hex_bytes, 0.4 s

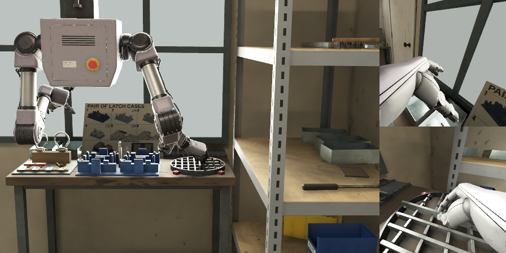R 50 546 2115, 9 85 52, 99 -11 0, 0, tips 15 41 123, 21 55 125, 5 54 125, -12 43 56, -28 40 51. L -627 333 2283, 23 61 76, 87 22 -44, 96, tips 15 12 123, 26 -105 124, 5 -106 125, -16 -106 122, -40 -102 103. Base. Camera 589, 0 18 98, 100 -1 0

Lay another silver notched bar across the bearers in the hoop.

7BE83686D800800800FFF800800800800800800800800800800800800800800800800800800800800800000800800800800800800800800800800800800800800800800800800
